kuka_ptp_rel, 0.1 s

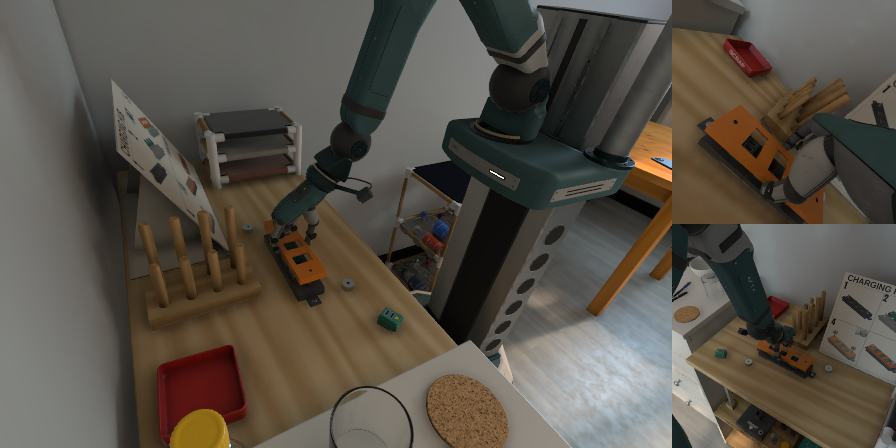R joints 0 40 124 -21 -6, 552 13 838, 1 -6 -100, 100 9 0, 33, tips 15 13 124, 16 78 125, 6 45 62. Torso joints 655. Camera 727 548 1298, -36 -73 -58, -92 39 8

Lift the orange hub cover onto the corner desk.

PTP_REL {A1 0.22, A2 -0.59, A3 0.40, A4 0.20, A5 -0.17}
GRIP(18.3)
